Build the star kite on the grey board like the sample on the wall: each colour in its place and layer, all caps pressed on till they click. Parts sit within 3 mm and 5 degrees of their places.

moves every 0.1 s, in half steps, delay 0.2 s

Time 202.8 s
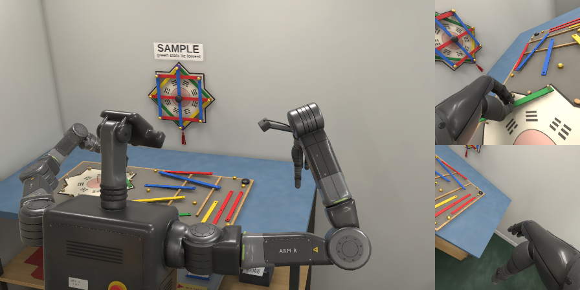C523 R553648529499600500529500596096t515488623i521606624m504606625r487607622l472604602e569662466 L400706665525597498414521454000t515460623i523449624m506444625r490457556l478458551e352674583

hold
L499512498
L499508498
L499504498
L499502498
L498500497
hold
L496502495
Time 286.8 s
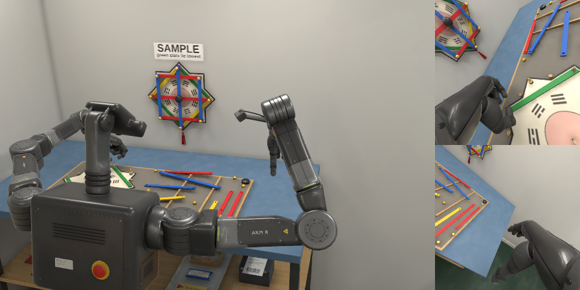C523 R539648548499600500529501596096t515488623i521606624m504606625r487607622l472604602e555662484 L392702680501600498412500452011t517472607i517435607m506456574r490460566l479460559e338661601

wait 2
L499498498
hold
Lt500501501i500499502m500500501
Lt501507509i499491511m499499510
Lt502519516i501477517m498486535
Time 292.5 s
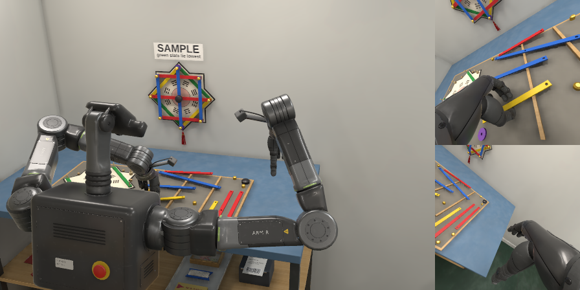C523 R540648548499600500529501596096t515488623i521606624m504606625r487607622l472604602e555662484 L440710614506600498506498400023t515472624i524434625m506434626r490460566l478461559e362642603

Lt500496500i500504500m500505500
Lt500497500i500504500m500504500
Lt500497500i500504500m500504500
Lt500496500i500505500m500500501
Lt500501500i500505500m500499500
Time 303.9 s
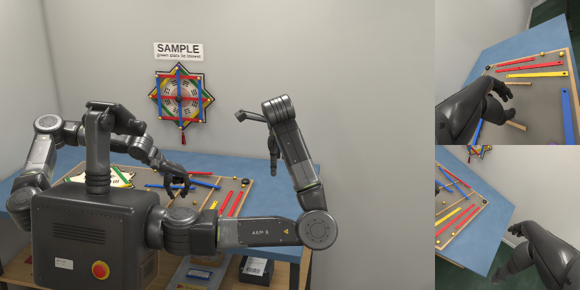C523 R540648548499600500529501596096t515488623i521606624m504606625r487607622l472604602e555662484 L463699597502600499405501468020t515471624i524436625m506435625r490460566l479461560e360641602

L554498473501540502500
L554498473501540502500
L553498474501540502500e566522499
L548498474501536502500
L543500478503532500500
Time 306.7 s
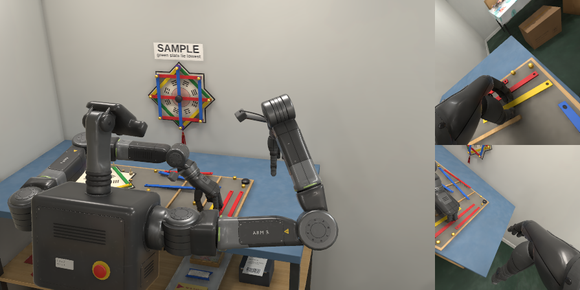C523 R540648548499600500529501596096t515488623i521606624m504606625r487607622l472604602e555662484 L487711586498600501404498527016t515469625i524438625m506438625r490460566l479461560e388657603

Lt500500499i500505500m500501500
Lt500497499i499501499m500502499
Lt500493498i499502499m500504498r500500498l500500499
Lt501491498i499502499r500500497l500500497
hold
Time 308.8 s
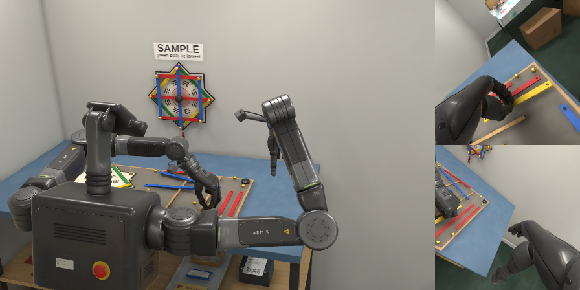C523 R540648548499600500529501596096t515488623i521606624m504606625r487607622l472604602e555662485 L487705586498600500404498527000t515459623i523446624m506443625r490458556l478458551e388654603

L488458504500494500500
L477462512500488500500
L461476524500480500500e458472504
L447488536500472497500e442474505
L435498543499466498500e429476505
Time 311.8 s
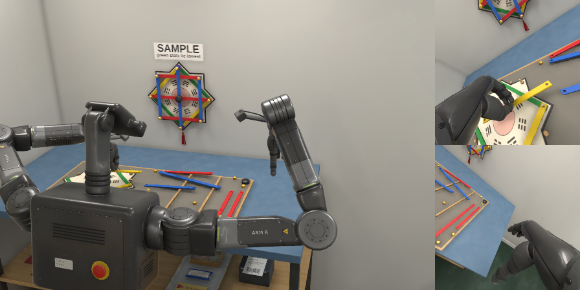C523 R539648548499600500529501596096t515488623i521606624m504606625r487607622l472604602e555662484 L395697651501600504498504400000t515458623i523447624m506443626r490457556l478458551e322644590

L427500549503460500500e501502502
L430496549503460500500
L430498546501460502500
L435500543501462502500
L447502536501470502500
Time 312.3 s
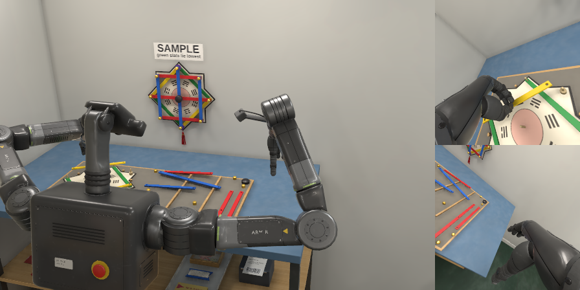C523 R539648548499600500529500596096t515488623i521606624m504606625r487607622l472604602e555662484 L375697665499600505537505407000t515458623i523447624m506443626r490457556l478458551e322644590

L460506527503478500500
L475514516502486499500
L488520507
L496514501501498502500
L499506498
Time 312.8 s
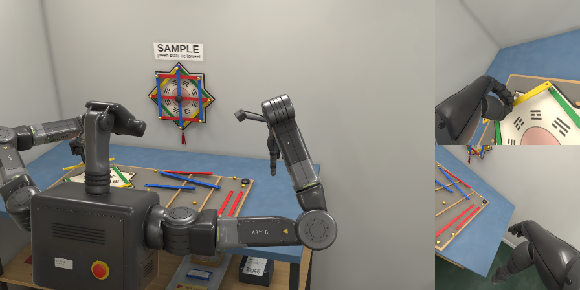C523 R539648548499600500529501596096t515488623i521606624m504606625r487607622l472604602e555662484 L366700672498600506552506415000t515458623i523447624m506443626r490457556l478458551e323646591

hold
hold
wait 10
L499498498498500497500
L499498498495500496500
L498498501495500496500
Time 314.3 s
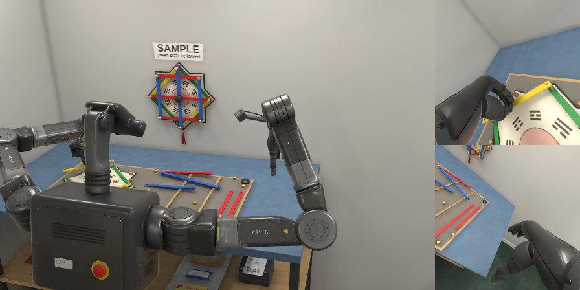C523 R539648548499600500529501596096t515488623i521606624m504606625r487607622l472604602e555662484 L366701672497600506553507415000t515458623i523447624m506443626r490457556l478458551e323647591

L500500500495500496500e508492504
L500500500495500496500e507494502
L500498500495500496500
L498496501495500496500
L498498501495500496500
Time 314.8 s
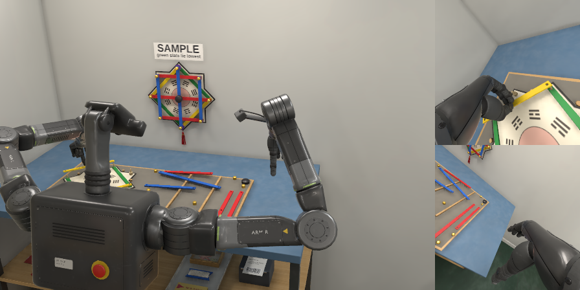C523 R539648548499600500529501596096t515488623i521606624m504606625r487607622l472604602e555662484 L366702672501600501553501415000t515458623i523447624m506443626r490457556l478458551e324646592

L498498501495500496500
L498500501493500498500
L497498500493500498500
L499500498495500496500
L500498500495500496500
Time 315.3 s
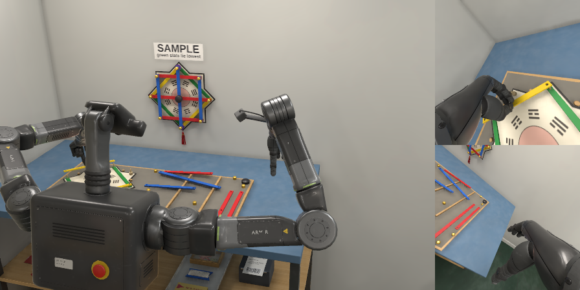C523 R539648548499600500529501596096t515488623i521606624m504606625r487607622l472604602e555662484 L366702672504600496553495415000t515458623i523447624m506443626r490457556l478458551e326646593

L498498501495500496500
L498498501495500496500
L498498501495500496500
L500498500495500496500
L500498500495500496500
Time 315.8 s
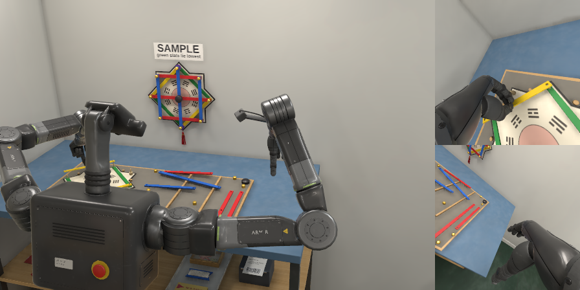C523 R539648548499600500529501596096t515488623i521606624m504606625r487607622l472604602e555662484 L366702673507599491552489416000t515458623i523447624m506443626r490457556l478458551e326647593

L497500500495500496500
L498500501495500496500
L498500501496500498500
L500498500496500498500
L497498500495500496500
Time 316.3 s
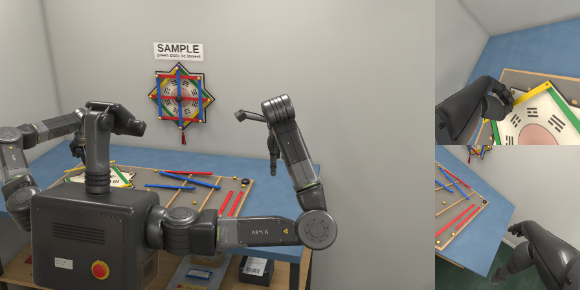C523 R539648548499600500529501596096t515488623i521606624m504606625r487607622l472604602e555662484 L366702673510599486552483416000t515458623i523447624m506443626r490457556l478458551e328647594

L498498501495500496500
L498500501495500496500
L500500500495500496500
L499502498496500498500
L499506498
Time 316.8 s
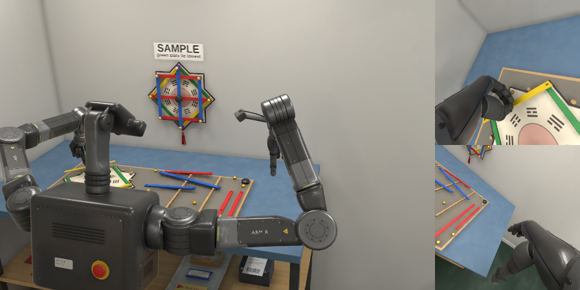C523 R539648548499600500529501596096t515488623i521606624m504606625r487607622l472604602e555662484 L367702673512598482551478417000t515458623i523447624m506443626r490457556l478458551e329648595

L499510498
L499510498
L499510498
L499510498
L499512498
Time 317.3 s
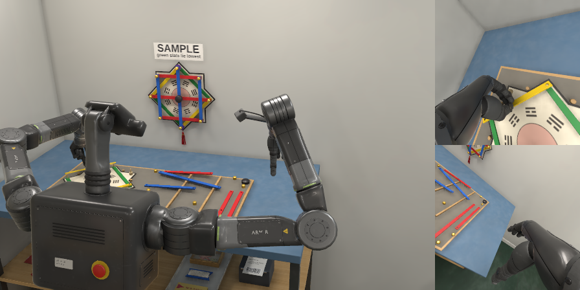C523 R539648548499600500529501596096t515488623i521606624m504606625r487607622l472604602e555662484 L367705673513597480551477417000t515458623i523447624m506443626r490457556l478458551e329649595

L499512498
L499516498
L499518498
L499508498i500501500
hold
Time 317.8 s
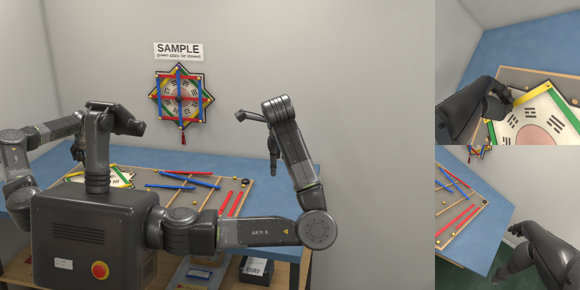C523 R540648548499600500529501596096t515488623i521606624m504606625r487607622l472604602e555662484 L367707673513597481551477417000t515457622i523447624m506445625r490457556l478458551e329650595

hold
Li499502499
hold
hold
L500500497t501496499i500502499m500503498
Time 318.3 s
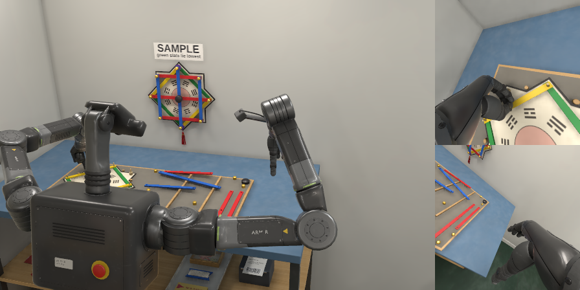C523 R539648548499600500529501596096t515488623i521606624m504606625r487607622l472604602e555662484 L366708673513597481551477417000t515456622i523447624m506445625r490457556l478458551e329651595

L500502497
Lt500501500i500499500m500500499r500501502l500501501
Lt500509502i500494501m500495501r500502506l500501503
Lt500514502i501491501m500491501r500501506l501503506
Li501492501m500491502r500501508l501502507
Lr500501505
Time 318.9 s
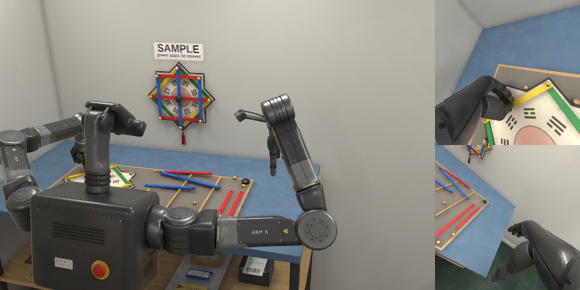C523 R539648548499600500529501596096t515488623i521606624m504606625r487607622l472604602e555662484 L367709673513597481551477417000t515458622i523445624m506444624r490458558l478459552e329651596

Li500497500m500499500l500500502
Li500497501l500500501
L497496500r500500501
L497482500i500496501
L499466498
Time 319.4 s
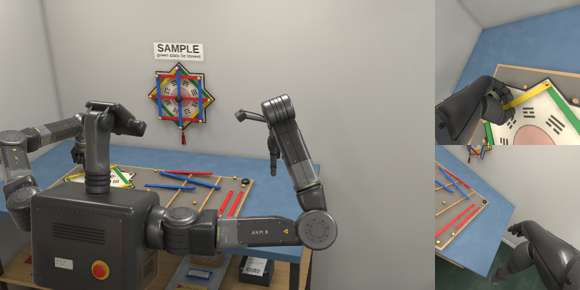C523 R540648548499600500529501596096t515488623i521606624m504606625r487607622l472604602e555662484 L367709673513597481551477417017t515469624i524438625m506436625r490460566l478461559e329651596

L509452498500502500500e509478498
L525452497501506502500t500503500m500498500e518472501
L554466495503512500500
L578482492506518501500
L599498489506522501500
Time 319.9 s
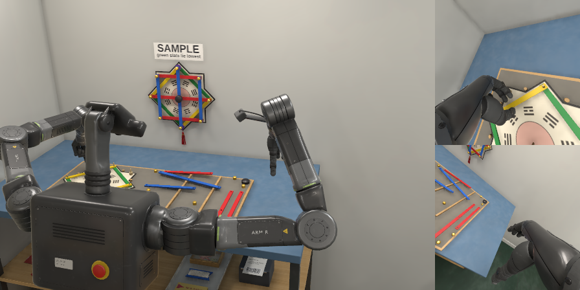C523 R539648548499600500529501596096t515488623i521606624m504606625r487607622l472604602e555662484 L370700673512597481549478416021t515471624i524434626m506435625r490460566l478461559e330647595

L609498489507524500500
L616498489507526500500e556492519
L613498489507526500500e559490516
L616496489509528498500
L613496489509526498500
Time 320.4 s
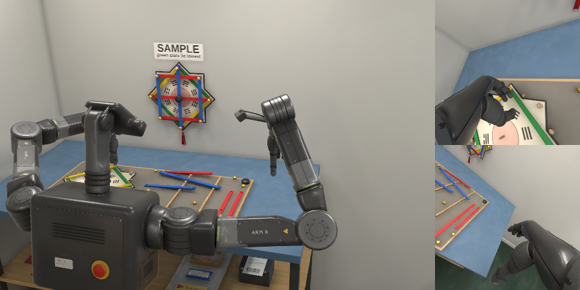C523 R540649548499600499529501596096t515488623i521606624m504606625r487607622l472604602e555662484 L399700671507599485529483406023t515473624i524434626m506434625r490460566l478461559e344645600

L612498490509526498500
L612498490508526497500e570502511
L615498490508528497500e575500507
L612498490508526497500
L613498489508528497500
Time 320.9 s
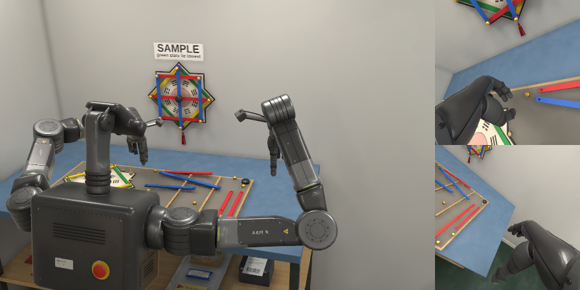C523 R540648548499600500529501596096t515488623i521606624m504606625r487607622l472604602e555662484 L428699669505599490506490401023t515473624i524434626m506434625r490460566l478461559e361645603

L612496490508526497500
L609496489506526495500
L603500489506524495500e583514491
L586506492506520495500
L564510493505516496500
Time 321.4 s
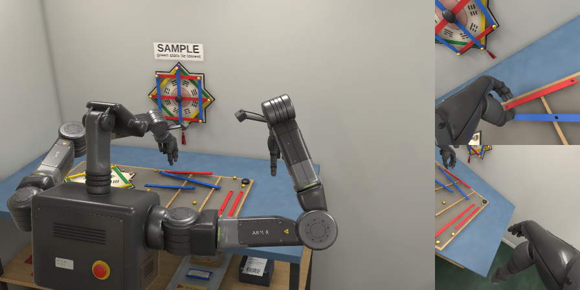C523 R540648548499600500529501596096t515488623i521606624m504606625r487607622l472604602e555662484 L457699667506600494483495402023t515473624i524434626m506434625r490460566l478461559e382649603

L535518497503510498500
L515520497
L500514500
L499504498
hold
